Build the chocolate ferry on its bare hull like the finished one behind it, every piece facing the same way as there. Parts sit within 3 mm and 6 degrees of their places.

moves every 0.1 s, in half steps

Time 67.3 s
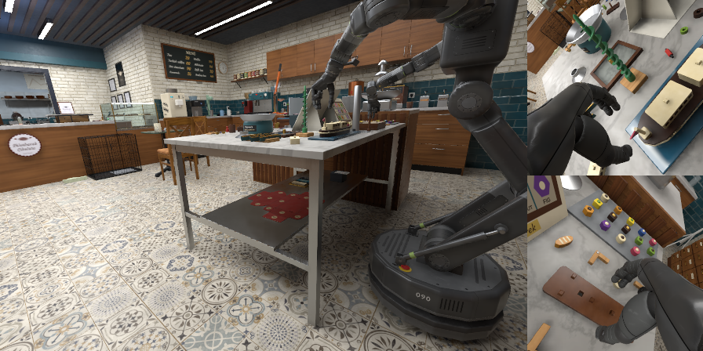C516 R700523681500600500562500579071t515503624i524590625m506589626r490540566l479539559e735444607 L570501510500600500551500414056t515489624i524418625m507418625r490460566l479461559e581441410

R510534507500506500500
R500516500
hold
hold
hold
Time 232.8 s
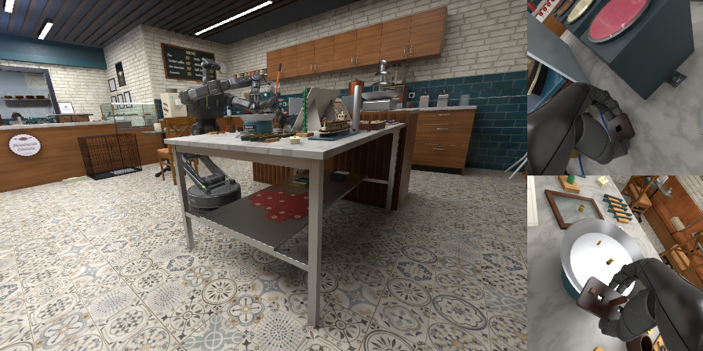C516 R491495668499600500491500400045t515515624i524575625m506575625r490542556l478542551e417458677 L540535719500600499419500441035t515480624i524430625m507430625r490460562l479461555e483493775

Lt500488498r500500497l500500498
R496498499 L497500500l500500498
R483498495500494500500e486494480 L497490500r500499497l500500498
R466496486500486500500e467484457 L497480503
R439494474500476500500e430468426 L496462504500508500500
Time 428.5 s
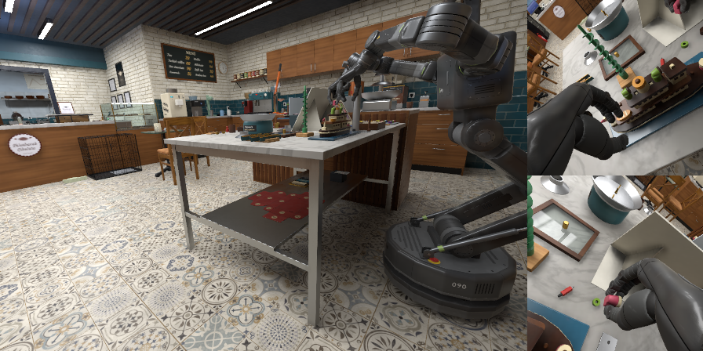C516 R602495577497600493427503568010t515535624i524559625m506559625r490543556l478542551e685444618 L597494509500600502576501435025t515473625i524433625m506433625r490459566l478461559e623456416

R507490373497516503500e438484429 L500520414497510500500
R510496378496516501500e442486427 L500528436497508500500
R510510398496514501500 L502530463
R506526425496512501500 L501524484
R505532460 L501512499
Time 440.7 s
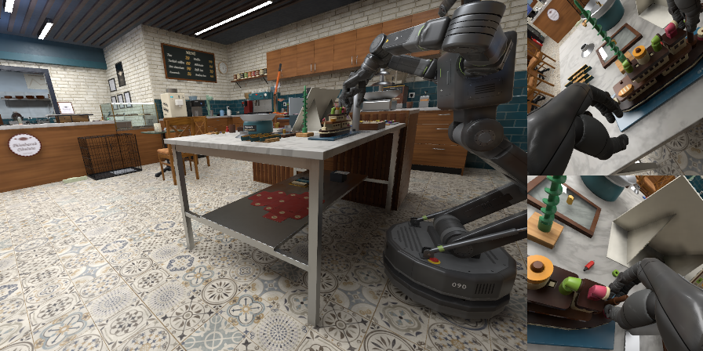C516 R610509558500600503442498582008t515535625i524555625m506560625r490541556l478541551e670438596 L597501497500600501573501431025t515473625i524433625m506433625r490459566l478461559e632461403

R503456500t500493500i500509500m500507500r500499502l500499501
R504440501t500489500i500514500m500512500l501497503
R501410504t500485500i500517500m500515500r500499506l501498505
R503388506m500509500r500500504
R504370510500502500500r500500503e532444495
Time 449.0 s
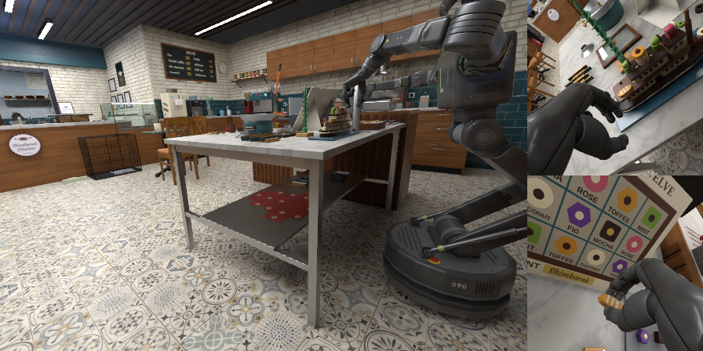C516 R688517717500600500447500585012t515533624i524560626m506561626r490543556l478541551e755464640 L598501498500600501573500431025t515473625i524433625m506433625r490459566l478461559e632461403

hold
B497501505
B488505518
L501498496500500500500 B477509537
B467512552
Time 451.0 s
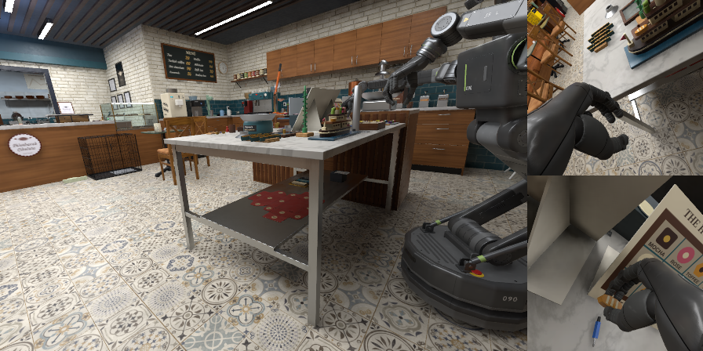C516 R656516685500600500428501570012t515533625i524560625m507560625r490543556l478541551e740464628 L621501453500600500587500451025t515473625i524433625m506433625r490459566l478461559e676461369

R474472444 L501498496
R461462420
R450456402499498501500
R443452389
R440450386499498501500
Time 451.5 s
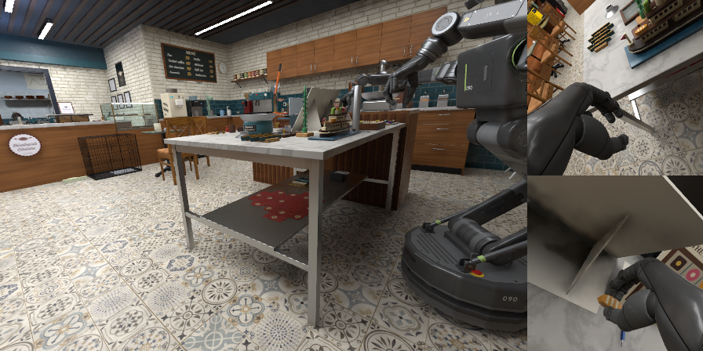C516 R645507663499600499428500569012t515533625i524560625m507560625r490543556l478541551e740463628 L621501453500600500587500451025t515473625i524433625m506433625r490459566l478461559e676461369

R442450385500498500500e467478499
R443452386500498500500e459472494
R440450383499496501500e450466491
R442452388
R442452385
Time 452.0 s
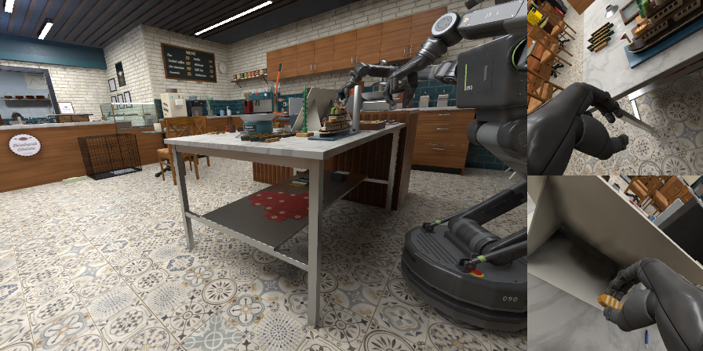C516 R631496635499600499426500568012t515533625i524560625m507560625r490543556l478541551e730456627 L621501453500600500587500451025t515473625i524433625m506433625r490459566l478461559e676461369

R442452385499498501500
R440456383e429460476
R442462382e422458469
R442466382501498501500e423462464
R440472381e419466457
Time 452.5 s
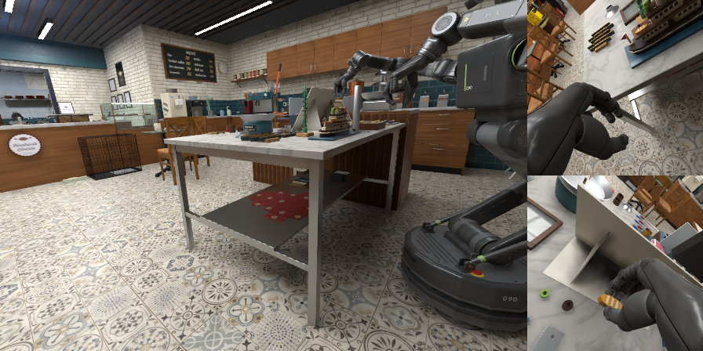C516 R616486606498600499426499567012t515533625i524560625m507560625r490543556l478541551e712447620 L621501453500600500587500451025t515473625i524433625m506433625r490459566l478461559e676461369

R439478382499498501500e416466449
R439482379e414470442
R439488379499498501500e418476438
R439492379e414482428
R439494382500498503500e420484422
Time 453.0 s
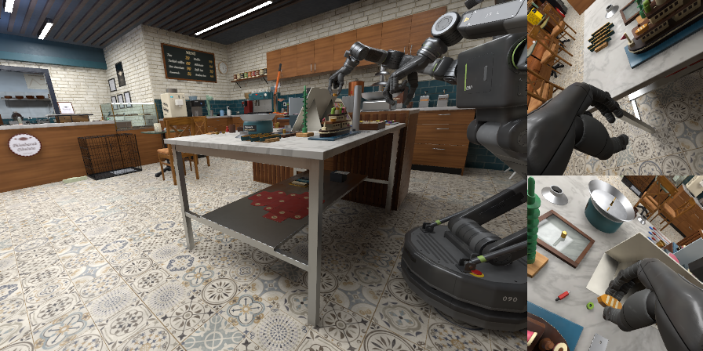C516 R601483575497600498425499566012t515533625i524560625m507560625r490543556l478541551e691440604 L621501452500600500587500451025t515473625i524433625m506433625r490459566l478461559e676461369

R440498381e421490415
R440500381499498501500e425494408
R439504379499496501500e429500401
R439512382
R442526385500498503500
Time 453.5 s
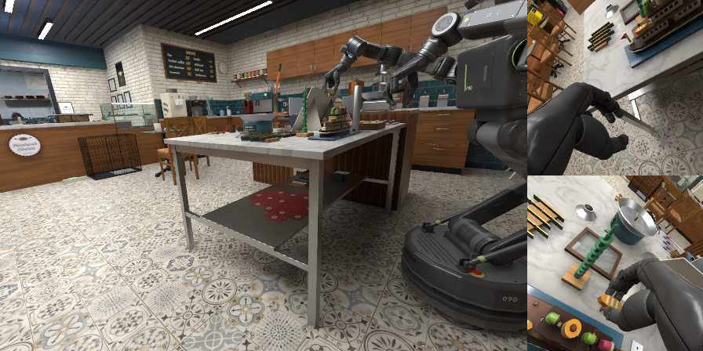C516 R586485545497600498423499564012t515533625i524560625m507560625r490543556l478541551e673439580 L621501452500600501587500451025t515473625i524433625m506433625r490459566l478461559e676461369

R445540390
R452564406499498504500
R461580423e465550418
R474588449e477550444
R487580470499498501500e485542466
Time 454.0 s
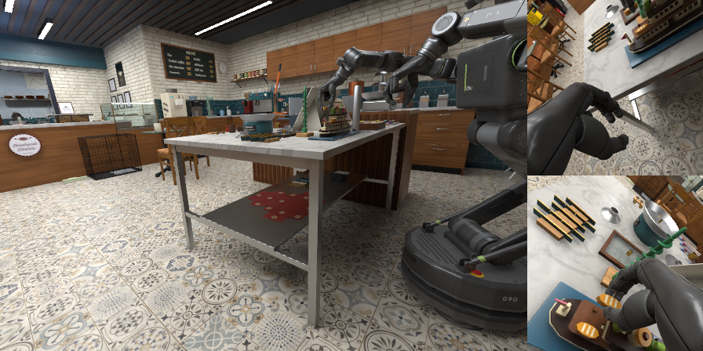C516 R576503525496600497423498564012t515533625i524560625m507560625r490543556l478541551e663450558 L621501452500600501587500451025t515473625i524433625m506433625r490459566l478461559e676461369

R497560492
R501540499
R503520503
hold
hold
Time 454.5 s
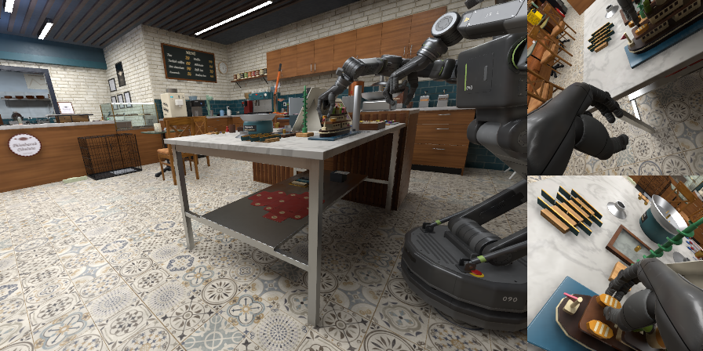C516 R575511524495600497422498563012t515533625i524560625m507560625r490543556l478541551e662455557 L621501452500600501587500451025t515473625i524433625m506433625r490459566l478461559e676461369

Rt503512496m499494497
hold
hold
hold
R504498504t500511497m500495498
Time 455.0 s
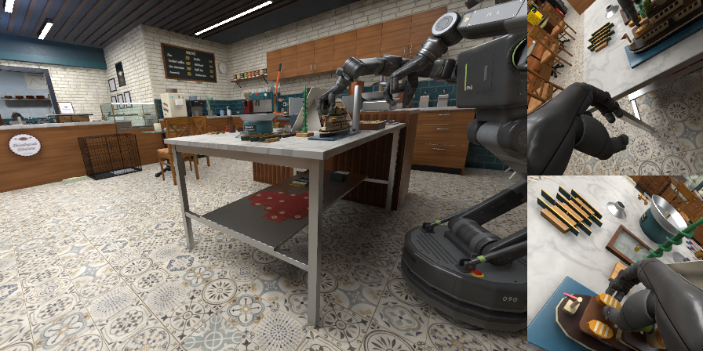C516 R575511524495600497422498563012t516533624i525560625m506560625r490543556l478541551e662455557 L621501452500600501587500451025t515473625i524433625m506433625r490459566l478461559e676461369

R503498506
R503498506
hold
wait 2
R504498501500502500500
R506500503
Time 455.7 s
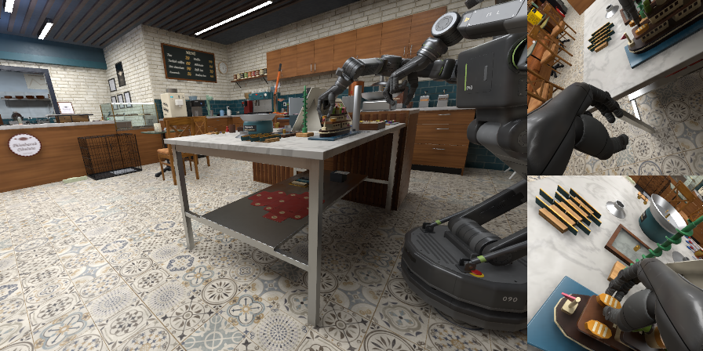C516 R576511524495600497423498564012t516533624i525560625m506560625r490543556l478541551e662455557 L621501452500600501587500451025t515473625i524433625m506433625r490459566l478461559e676461369

R507504504500504503500
R509504506
R507506504499502501500
R503504503
R501506501
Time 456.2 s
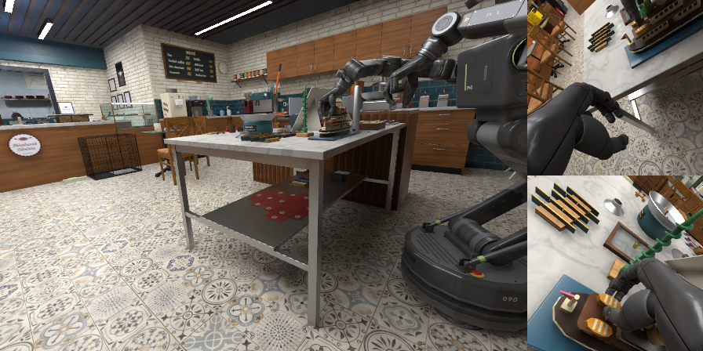C516 R576513525494600496424498565012t516533624i525560625m506560625r490543556l478541551e662455559 L621501452500600501587500451025t515473625i524433625m506433625r490459566l478461559e676461369

R503506500
R504508501
R504508501
hold
R501500501
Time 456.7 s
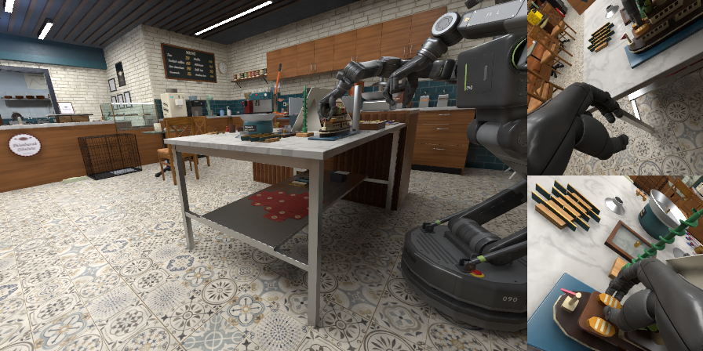C516 R577515525494600496424498565012t516533624i525560625m506560625r490543556l478541551e662456559 L621501452500600501587500451025t515473625i524433625m506433625r490459566l478461559e676461369

hold
hold
Rt500511497m499496499
Rt500505498i499498499m500498499
Rt500499500i500501500m501500500
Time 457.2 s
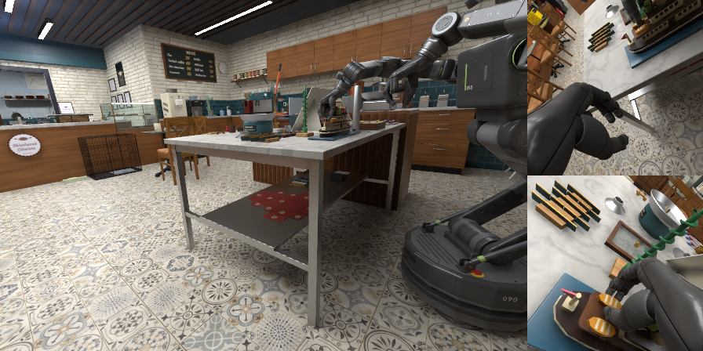C516 R576515525494600496424498565013t515532624i524561625m506560625r490543556l478541551e662456559 L621501452500600501587500451025t515473625i524433625m506433625r490459566l478461559e676461369

Rm500501500
R504498501t500498500i500502500m500502500
Rt500498500i500502500m500502500
R501496501t500497500i500503500m500503500
R501488501t500497500i500502500m500502500
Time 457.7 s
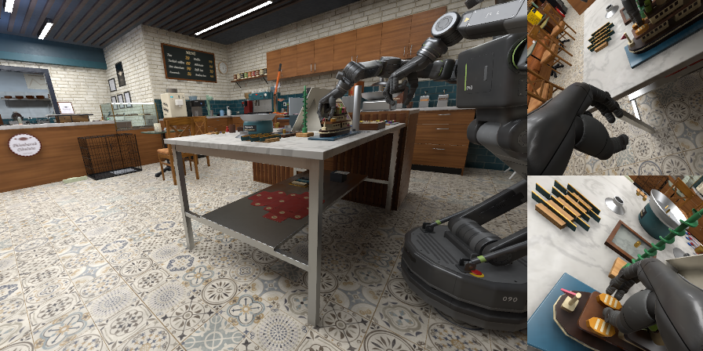C516 R576515525494600496424498565019t516530624i524564625m506564625r490543556l478541551e662456559 L621501452500600501587500451025t515473625i524433625m506433625r490459566l478461559e676461369

R503476503t500497500
R504458507500496500500t500499500r500498504l500500503
R502446518500488500500l500499503
R498444551501478499500t500501500r500498507l501498506e516472546
R494448589501470499500i499500500r500499504l500499503e522476572
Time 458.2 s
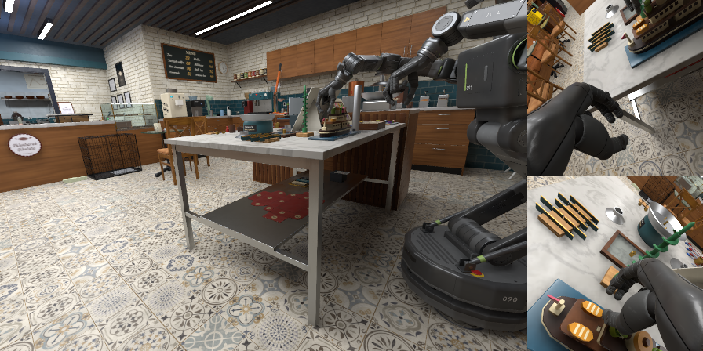C516 R576504531495600497418498557021t515528624i524565625m506564625r490541562l478540556e664452563 L621501452500600501587500451025t515473625i524433625m506433625r490459566l478461559e676461369

R495468620501466499500m500501500r500500504l500500503e531490591
R498484632501464499500r500500502l500500502e535506596
R509496634501462499500r500500502e544512598
R525498633501462499500r500500502l501500501e550514598
R544496624501462499500l501500501e564514601
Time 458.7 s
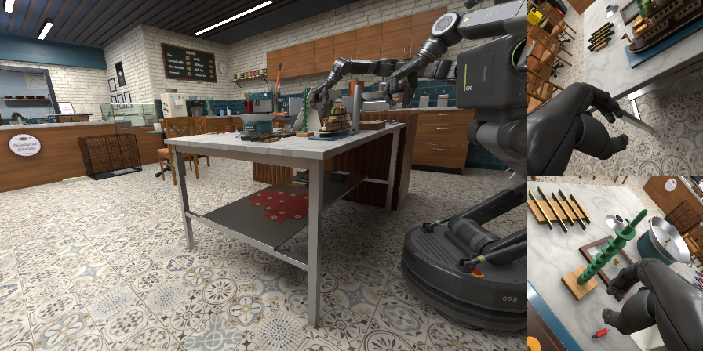C516 R577501563498600497404499528021t516529624i523565625m506565625r490541565l478540558e673452588 L621501452500600501587500451025t515473625i524433625m506433625r490459566l478461559e676461369

R561498618501464499500r500499501e572516598
R577510611501462499500e586520598
R579522599503464500500e585524585
R570542580503466500500
R553560557501470499500
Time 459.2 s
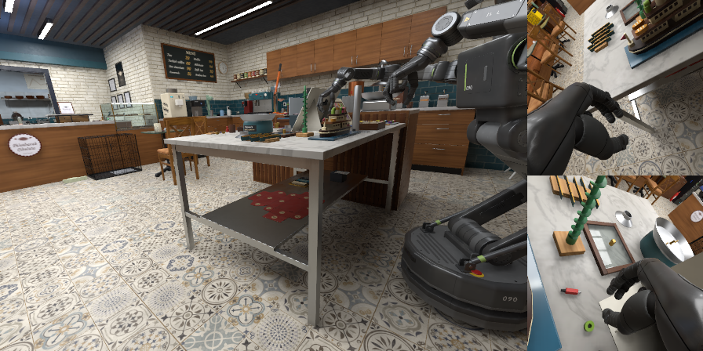C516 R594507588499600498400499498021t516529624i523565625m506565625r490540566l479540559e693457611 L621500453500600501587500451025t515473625i524433625m506433625r490459566l478461559e677461369

R533570535501474499500
R520568520501478499500
R513564510501480499500
R509560506503484500500
R504550504503488500500e499518499
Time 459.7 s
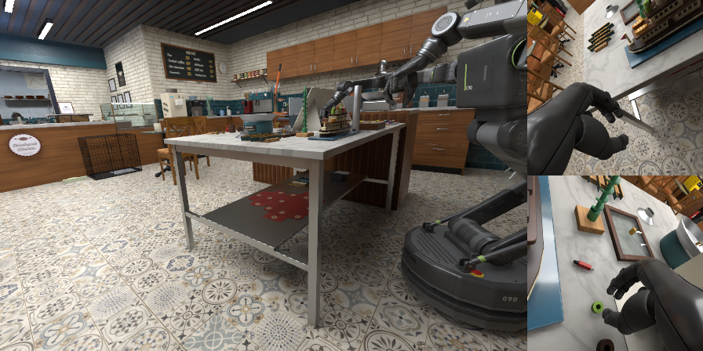C516 R597524592500600500402500481021t516529624i523565625m506565625r490540566l479540559e697466615 L621501453500600500587500451025t515473625i524433625m506433625r490459566l478461559e676461369

R504536501
R503516500
hold
hold
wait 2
R501500499
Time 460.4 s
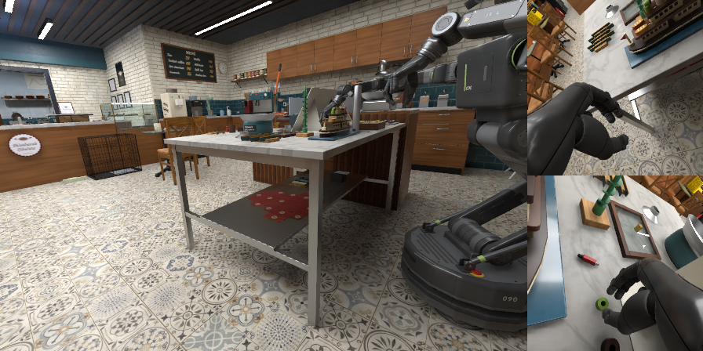C516 R598528593500600500402500479021t516529624i523565625m506565625r490540566l479540559e697468614 L621501452500600500587500451025t515473625i524433625m506433625r490459566l478461559e676461369

R500500497
hold
hold
hold
R503506500499498501500t499497500i500503500m500503500
R503516500t499493500i500507500m500507500
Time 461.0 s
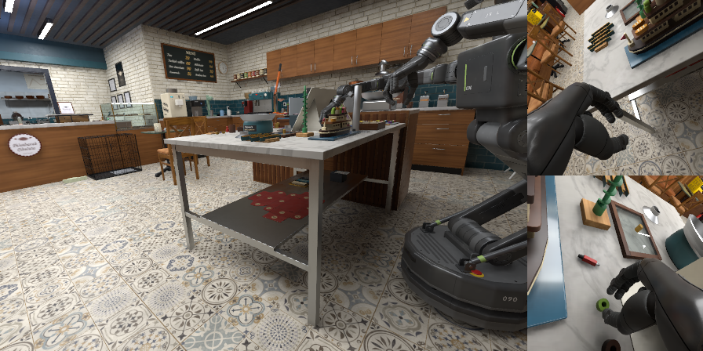C516 R597528592500600500402500479022t515528624i523565625m506566625r490540566l479540559e696468614 L621501452500600500587500451025t515473625i524433625m506433625r490459566l478461559e676461369

R504526501500498500500
R503526500t500496500
R501522499
R501514499
R500506500
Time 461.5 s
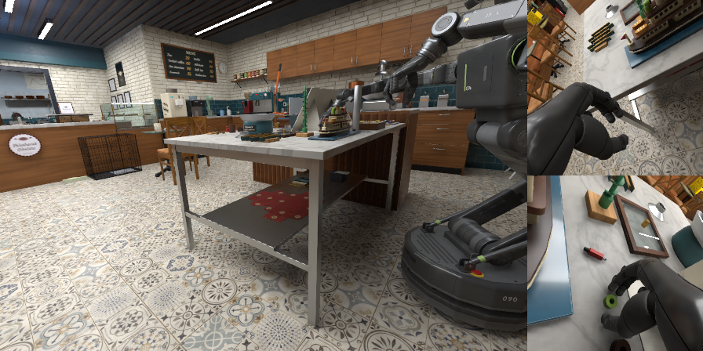C516 R598535592500600500403500478035t515522624i523572625m506572625r490540566l479540559e696471614 L621501453500600500587500451025t515473625i524433625m506433625r490459566l478461559e676461369

hold
hold
hold
Rt500506500i500495500m500495500
hold
R503500500i500495500m500495500
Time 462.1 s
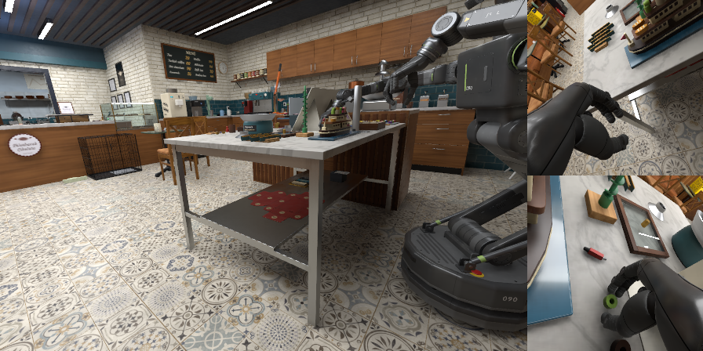C516 R598535592500600500402500478030t515524625i523568625m506568625r490540566l479540559e696471614 L621501452500600501587500451025t515473625i524433625m506433625r490459566l478461559e676461369

Rt500506500i500495500m500495500
Ri500495500m500495500
Rt500506500i500495500m500495500
Rt500507499i500495500m500495500
Rt500507499i500495500m500495500
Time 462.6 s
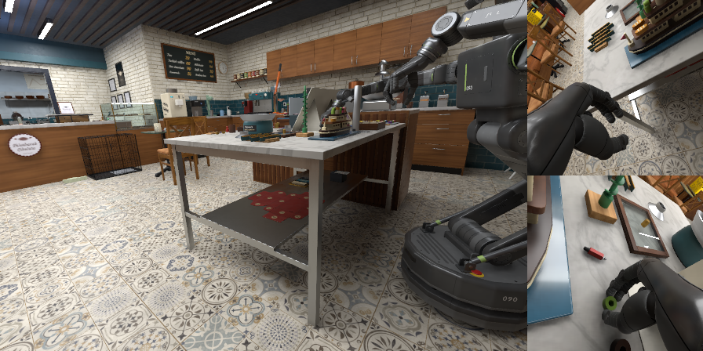C516 R598534592500600500402500478018t515528625i524561626m506561625r490540566l479540559e696471614 L621501452500600501587500451025t515473625i524433625m506433625r490459566l478461559e676461369

Rt500503499i500494500m500495500
Rt500506499i500499499m500499499
Rt501511497i499498498m500498498r500501498l500500499
Rt501515496i499497498m500496498r500500497l500500497
Ri499495498m499495498r500500497
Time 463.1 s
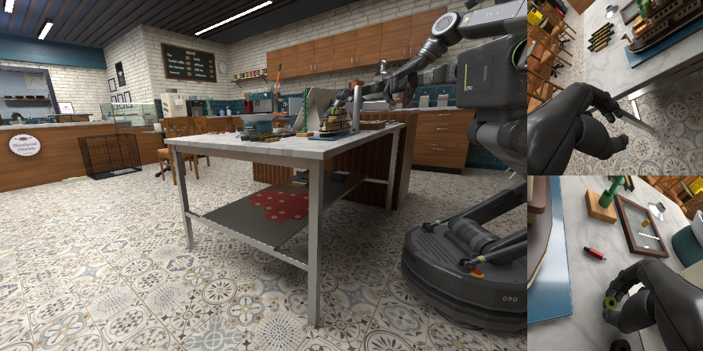C516 R598535592500600500402500478015t515530624i524559625m507560625r490540564l479540558e696471614 L621501452500600500587500451025t515473625i524433625m506433625r490459566l478461559e676461369

Rr500500497l501501498
Rr500500497l501501498
Rr500500497l501501498
Rr500500497l500500498
R501498499
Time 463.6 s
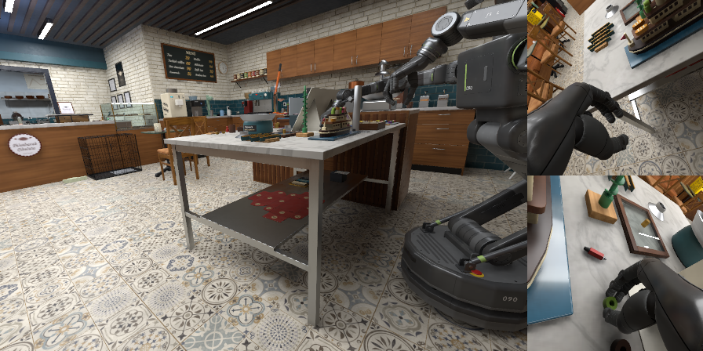C516 R598535592500600500402500478014t515530624i524559625m506560625r490540560l479541554e696471614 L621501452500600500587500451025t515473625i524433625m506433625r490459566l478461559e676461369

R501490499r500501497l500500498
R500476500
R501458501499502501500t501508498i499496499m500496498l500501498
R503446500500504500500r500501499
R503438500500508500500e501466501
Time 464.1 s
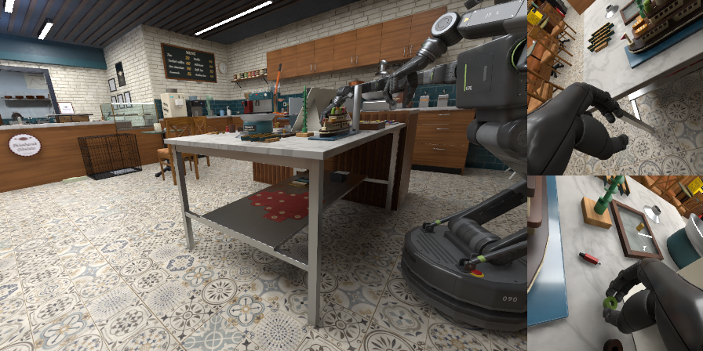C516 R598528592500600500402500479014t515530624i524559625m506560625r490541557l478541551e697469615 L621501452500600500587500451025t515473625i524433625m506433625r490459566l478461559e676461369

R501432499500508500500r499502499e500464500
R501430499500510500500
R501428499500510500500
R501416499500512500500
R500402497500512500500
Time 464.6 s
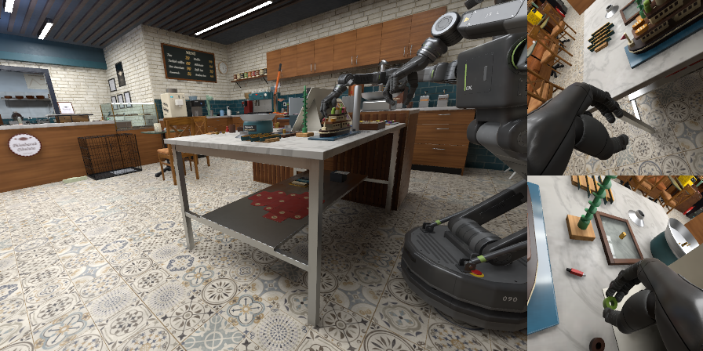C516 R598511592500600500401500487014t515530624i523559625m506560625r490543556l478542551e698461615 L621501452500600500587500451025t515473625i524433625m506433625r490459566l478461559e676461369

R499382496500514500500
R497372494500516500500e493444485
R498366493500518500500e487436479
R497364492500518500500e483438472
R496366490501518499500e477440464
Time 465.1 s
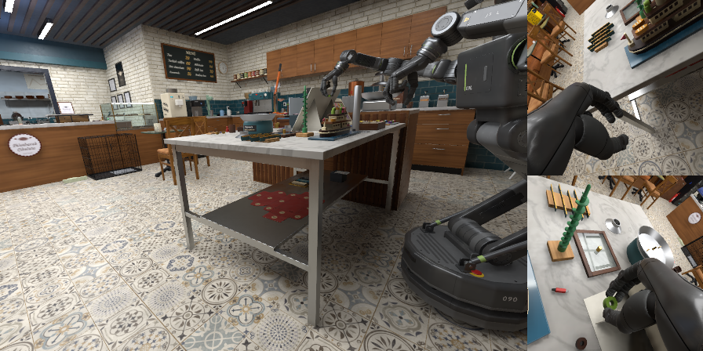C516 R597480591500600500400500501014t515530624i523559625m506560625r490543556l478542551e696447611 L621500452500600500587500451025t515473625i524433625m506433625r490459566l478461559e676461369

R491366489501518499500e475434454
R488366486500518500500
R487366482500518500500
R481372473500518500500
R475378465501518501500t500508498
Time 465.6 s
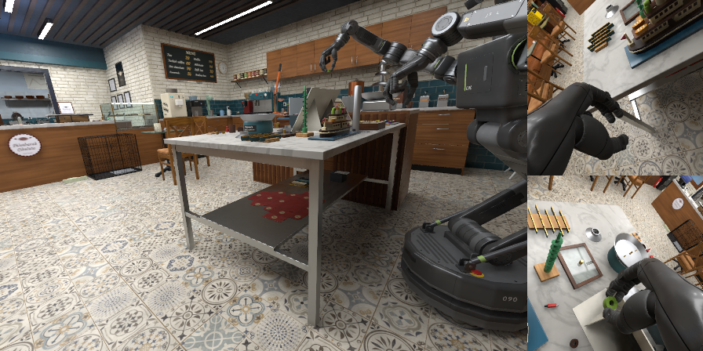C516 R593448587500600499401500517014t515530624i523559625m506560625r490543556l478542551e688431596 L621501453500600500587500451025t515473625i524433625m506433625r490459566l478461559e676461369

R470412459501514501500t500509498m500495498
R470450459503512500500t500510498i499495499
R468474461501510499500t501511497i499494498m500494497
R470478459500510500500t501508498i499496499m500495498
R486484445499510501500
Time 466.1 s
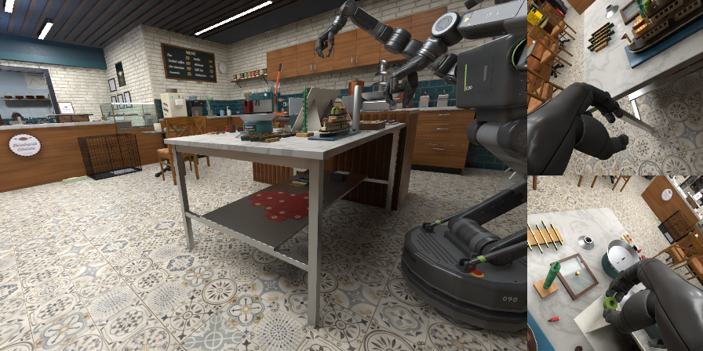C516 R585434576500600500404501527014t514530625i523559625m506560625r490543556l478542551e677424570 L621501452500600500587500451025t515473625i524433625m506433625r490459566l478461559e676461369

R506492431501512501500t501509498
R524496432501512501500e522484529
R545504451500512500500t501510497e536482549
R563508469499512501500t501511497i500495498
R575516481499512501500t501512497i499494498m500494498
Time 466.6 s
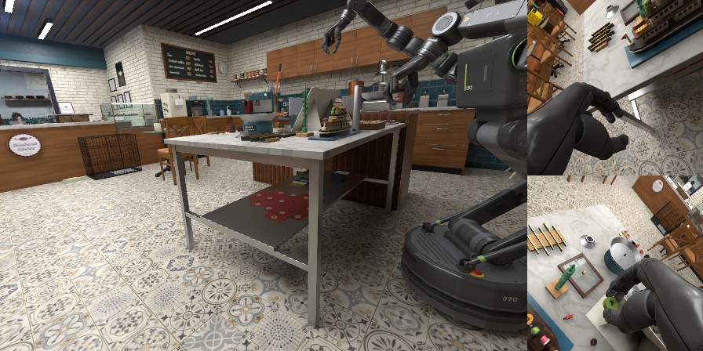C516 R592434562500600501407499537014t515530624i523559625m506560625r490543556l478542551e683420577 L621501452500600501587500451025t515473625i524433625m506433625r490459566l478461559e676461369

R575544483499512499500
R569580486499514499500
R555612489499516499500e528528563
R541626492499518499500e518530548
R528630494499518499500
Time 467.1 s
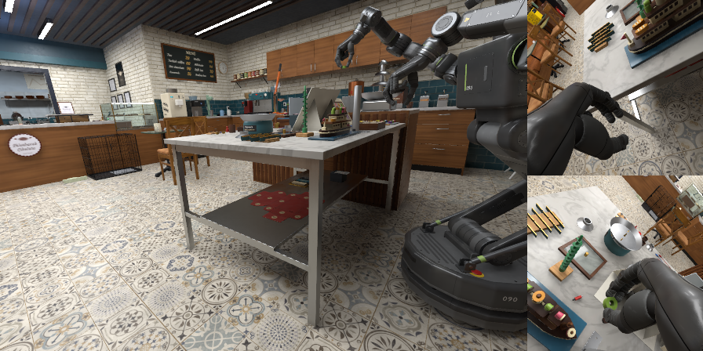C516 R607455559499600500413499549014t515530625i523559625m506560625r490543556l478542551e691424594 L621501452500600501587500451025t515473625i524433625m506433625r490459566l478461559e676461369

R520628497499518499500t501510497i500495498
R514628497500518500500t501509498i500496499m500495498
R510624498500518500500t501508498e482536507
R507612498500514500500m500496498
R504590499500512500500
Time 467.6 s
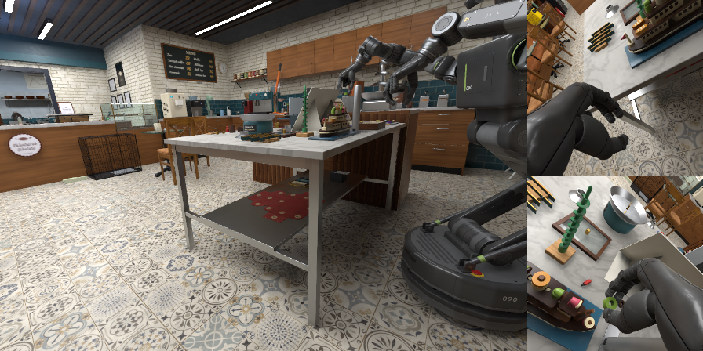C516 R610486558500600500421499561014t515530625i524559625m506560625r490543556l478542551e688434598 L621501452500600501587500451025t515473625i524433625m506433625r490459566l478461559e676461369

R503566500
R503542500
R504522501
hold
hold
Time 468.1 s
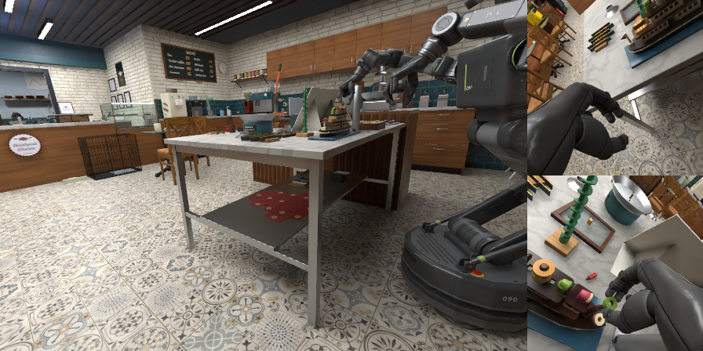C516 R610497558499600500423499563015t515530625i524559625m506560625r490543556l478542551e686439599 L621501452500600501587500451025t515473625i524433625m506433625r490459566l478461559e676461369

hold
R501498501
R500504503497502500500
R500508503496502501500
R501510501
R503510500
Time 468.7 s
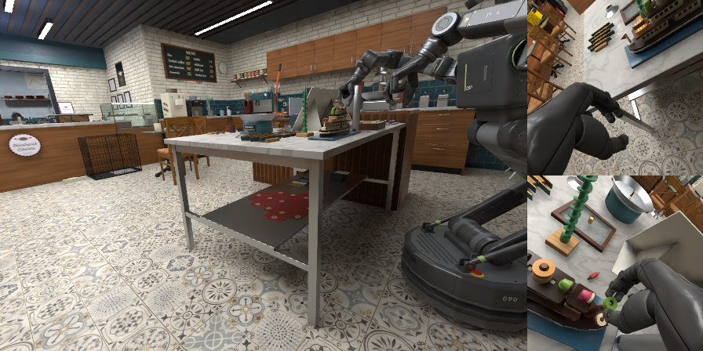C516 R610499558499600498423500564015t515530625i524559625m506560625r490543556l478542551e686440599 L621501452500600501587500451025t515473625i524433625m506433625r490459566l478461559e676461369

R503510500
R501510501
R501510501
R503510503
R504510501
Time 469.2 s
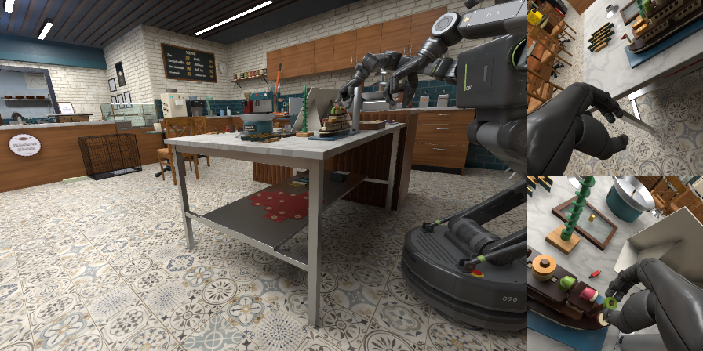C516 R610502559499600499423500564015t515530625i524559625m506560625r490543556l478542551e685441599 L621501452500600501587500451025t515473625i524433625m506433625r490459566l478461559e676461369

R503510500
R503510500
R501510501
R501510501e499500499
R501510501
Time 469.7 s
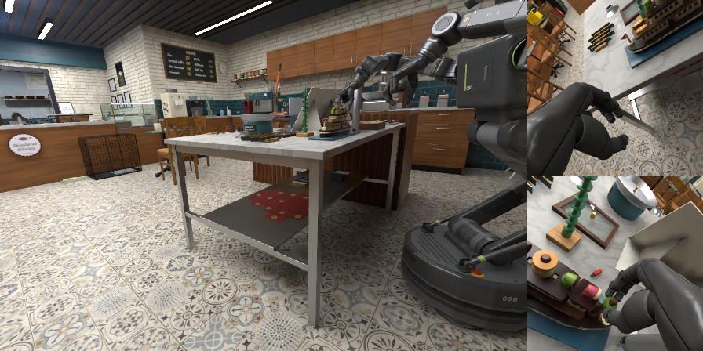C516 R610505559499600498423500564015t515530625i524559625m506560625r490543556l478542551e685443600 L621501452500600501587500451025t515473625i524433625m506433625r490459566l478461559e676461369

hold
hold
Rt502509498
Rt501504499i499498499m500498499
R501498501t499500500i500501500m500501500
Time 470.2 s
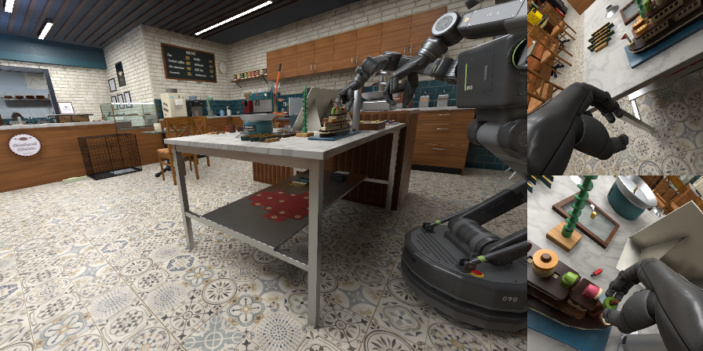C516 R610505559499600499423500564015t515529625i524559625m506560625r490543556l478542551e685442599 L621501452500600501587500451025t515473625i524433625m506433625r490459566l478461559e676461369

Rt500499500
R503496500t500499500i500502500m500502500
R503488500t500498500i500502500m500502500
R503476500t500497500i500504500m500503500
R501460501t500492500i500511500m500509500r500498504l500499503
